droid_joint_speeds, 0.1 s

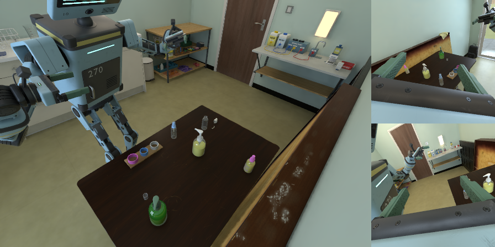R joints 30 49 26 118 -49 80 -29, 363 -304 1235, 22 97 -7, 96 -23 -14, 110. L joints 30 60 13 127 114 -49 131, 428 259 1243, 52 -85 -7, -80 -46 -39, 110. Torso joints 478. Base. Camera 975 -615 1545, -35 67 -65, 87 49 4

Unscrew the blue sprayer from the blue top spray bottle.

[0.00, 0.00, 0.00, 0.01, 0.00, 0.00, 0.00, 0.00, -0.01, 0.00, 0.01, 0.00, 0.00, 0.00, 0.00, 0.00, 0.000, 0.026, 0.085, -0.08]
